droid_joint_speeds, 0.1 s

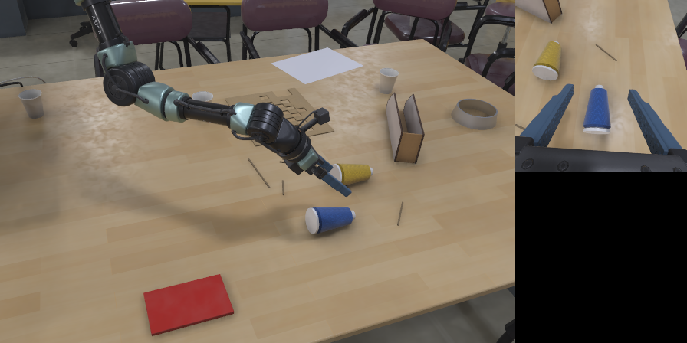R joints 74 23 -34 74 45 -60 132, 510 -335 144, 71 -1 -71, -1 -100 0, 80. Torso joints 726. Camera 60 -1050 784, 28 75 -60, 94 -33 3

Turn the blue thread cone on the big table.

[0.00, 0.00, 0.00, 0.01, -0.01, -0.01, 0.01, 0.00, -0.091]
